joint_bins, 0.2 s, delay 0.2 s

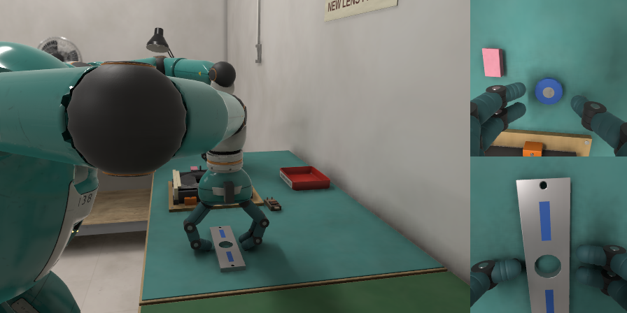R joints 99 71 -75 124 89 -82 71, 417 -176 1, 1 0 -100, 100 8 1, 49, tips 0 -34 131, 12 32 132, -12 33 132. L joints 91 83 -62 118 -82 90 61, 433 270 45, -5 0 -100, 100 7 -5, 46, tips 0 32 145, 12 -31 147, -12 -31 147. Torso joints 406. Base. Camera 372 -767 324, 10 96 -26, 99 -10 0

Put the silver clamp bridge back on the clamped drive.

128 128 128 128 128 128 128 71 128 131 128 128 126 128 128 126 128 128 128 128 128 128 128 128 93 128 128 128 128 128 128 128 128 128 128 128 128 128
